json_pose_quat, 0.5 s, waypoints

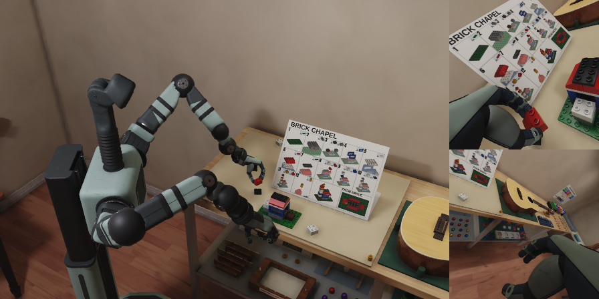R 513 -270 333, -1 -1 -100, 100 8 -1, 45, tips 12 10 104, 19 68 105, 5 68 105, -8 34 55. L 542 278 114, 17 -26 -95, -85 -53 0, 26, tips 13 -19 104, 19 -58 105, 6 -58 105, -9 -36 47. Base. Camera 426 -1229 1335, -1 81 -58, 100 -1 -2
{"right": {"position": [0.513, -0.270, 0.333], "rotation": [0.000, 0.677, 0.736, -0.004], "gripper": 0.045, "thumb": [0.012, 0.010, 0.104], "index": [0.019, 0.068, 0.105], "middle": [0.005, 0.068, 0.105], "ring": [-0.008, 0.034, 0.055]}, "left": {"position": [0.542, 0.278, 0.114], "rotation": [0.073, 0.865, -0.477, 0.137], "gripper": 0.026, "thumb": [0.013, -0.019, 0.104], "index": [0.019, -0.058, 0.105], "middle": [0.006, -0.058, 0.105], "ring": [-0.009, -0.036, 0.047]}, "base": [0.000, 0.000, 0.000]}

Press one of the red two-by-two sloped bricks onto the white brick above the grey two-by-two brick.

{"right": {"position": [0.513, -0.271, 0.333], "index": [0.019, 0.069, 0.105], "middle": [0.005, 0.069, 0.105], "ring": [-0.008, 0.033, 0.054]}, "left": {"position": [0.565, 0.215, 0.121], "rotation": [0.043, 0.943, -0.292, 0.153], "gripper": 0.011, "thumb": [0.016, -0.049, 0.093], "index": [0.018, -0.042, 0.100], "middle": [0.005, -0.043, 0.099], "ring": [-0.008, -0.035, 0.047]}}
